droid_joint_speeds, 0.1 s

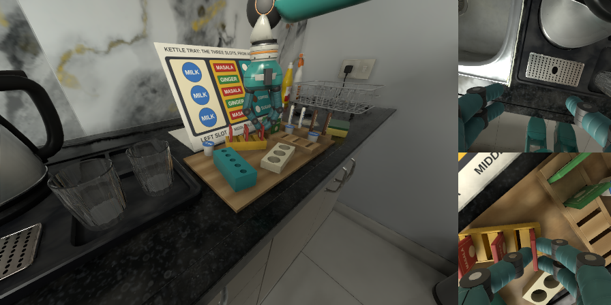R joints 76 82 -72 103 -88 82 -18, 437 -369 75, -5 -6 -100, -55 -83 7, 1, tips 0 -9 145, 12 8 147, -12 9 146. L joints 133 72 -114 114 -63 72 -23, 410 207 219, 1 -1 -100, 19 -98 1, 70, tips 0 44 146, 12 -42 147, -12 -42 147. Torso joints 476. Base. Head -38 30. Camera 179 -56 214, 68 -53 -50, -62 -79 0

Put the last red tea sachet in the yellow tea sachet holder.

[0.00, 0.00, 0.00, 0.00, 0.00, 0.00, 0.00, 1.00, 0.000, -0.050, 0.020, 0.000, 0.046, 0.017, 0.000, 0.020, 0.010, 0.00, 0.00, 0.00, 0.00, 0.00, 0.00, 0.00, 0.44, 0.000, 0.000, 0.000, 0.000, 0.000, 0.000, 0.000, 0.000, 0.000, 0.000, 0.000, 0.000, 0.00, 0.00, 0.00]
